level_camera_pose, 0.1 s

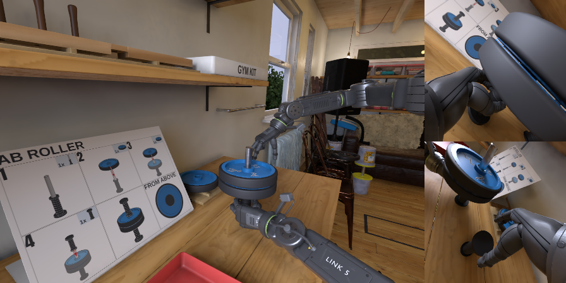R 198 243 772, -2 100 3, -95 -1 -31, 81, tips 13 -7 104, 20 87 105, 5 87 105, -9 34 51, -18 34 46. L 108 326 603, 8 9 99, 99 -7 -8, 25, tips 13 -20 104, 21 -56 105, 5 -58 105, -9 -36 47, -18 -35 43. Base. Camera 1208, 0 23 97, 100 -2 0
R549561443498600503405499469081t500500500i500500500m500500500r500500500l500500500 L527581401508509599599493492025t500500500i500500500m500500500r500500500l500500500 B500500500

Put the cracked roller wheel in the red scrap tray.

R548546441498600503405499469080t500499500i499500500m501502500r500500502l501500502 L527582400508510599599493492010t502468487i497517494m500515493
